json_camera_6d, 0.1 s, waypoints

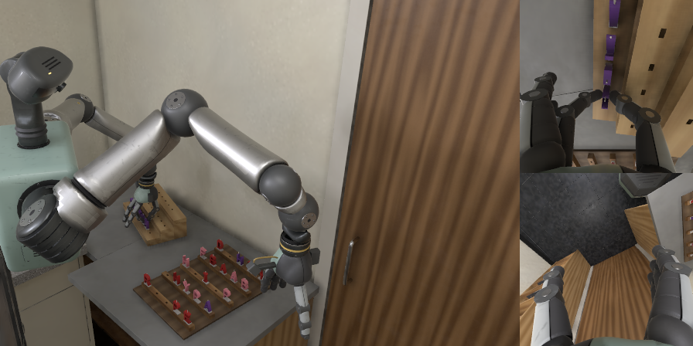R 60 279 1021, -5 89 45, -40 -44 81, 126, tips 0 -75 145, 23 74 147, 0 74 147, -23 74 147. L -458 182 1955, -12 90 42, 85 -13 51, 8, tips 0 13 145, 23 -78 145, 0 -13 147, -23 -84 143. Base. Camera 2006, 5 -89 -45
{"right": {"position": [0.060, 0.279, 1.021], "rotation": [-0.916, 0.137, -0.377, -0.398, -0.436, 0.807], "gripper": 0.126, "thumb": [0.000, -0.075, 0.145], "index": [0.023, 0.074, 0.147], "middle": [0.000, 0.074, 0.147], "ring": [-0.023, 0.074, 0.147]}, "left": {"position": [-0.458, 0.182, 1.955], "rotation": [-0.509, -0.415, 0.754, 0.853, -0.126, 0.507], "gripper": 0.008, "thumb": [0.000, 0.013, 0.145], "index": [0.023, -0.078, 0.145], "middle": [0.000, -0.013, 0.147], "ring": [-0.023, -0.084, 0.143]}, "base": [0.000, 0.000, 0.000]}

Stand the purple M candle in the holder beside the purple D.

{"right": {"position": [0.060, 0.279, 1.021], "rotation": [-0.916, 0.137, -0.377, -0.398, -0.437, 0.807], "gripper": 0.126, "thumb": [0.000, -0.075, 0.145], "index": [0.023, 0.074, 0.147], "middle": [0.000, 0.074, 0.147], "ring": [-0.023, 0.074, 0.147]}, "left": {"position": [-0.458, 0.182, 1.955], "rotation": [-0.518, -0.405, 0.753, 0.848, -0.132, 0.513], "gripper": 0.008, "thumb": [0.000, 0.014, 0.145], "index": [0.023, -0.079, 0.145], "middle": [0.000, -0.013, 0.146], "ring": [-0.023, -0.085, 0.143]}, "base": [0.000, 0.000, -0.001]}
